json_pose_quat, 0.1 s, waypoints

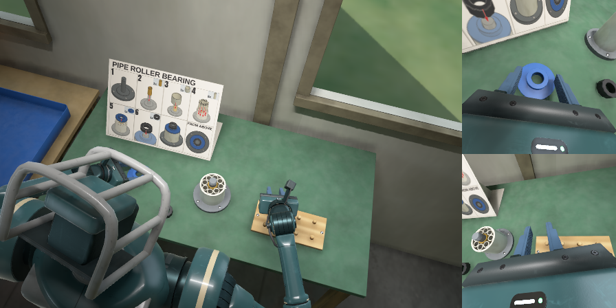R 468 -323 166, 78 16 -60, 19 -98 -1, 28. L 474 168 36, 61 -54 -59, -66 -75 0, 66. Base. Camera -162 -266 1262, 55 9 -83, 26 -96 7
{"right": {"position": [0.468, -0.323, 0.166], "rotation": [0.046, -0.892, -0.085, -0.442], "gripper": 0.028}, "left": {"position": [0.474, 0.168, 0.036], "rotation": [0.161, 0.834, -0.315, 0.424], "gripper": 0.066}, "base": [0.000, 0.000, 0.000]}

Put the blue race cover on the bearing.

{"left": {"position": [0.477, 0.166, 0.023], "rotation": [0.158, 0.836, -0.309, 0.425]}, "base": [0.000, 0.000, -0.001]}
